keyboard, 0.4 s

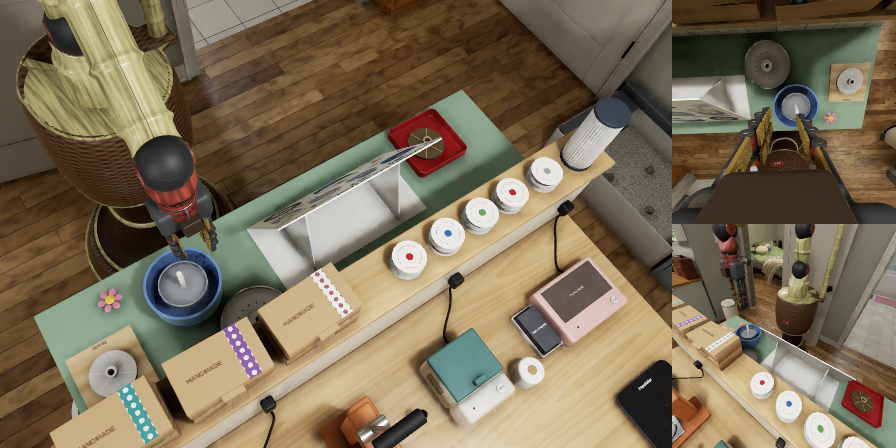R -180 997 444, 1 100 0, -83 1 -56, 40. Base. Camera 2114, 7 89 44, 100 -8 0

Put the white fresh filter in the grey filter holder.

> a67 f38 s58
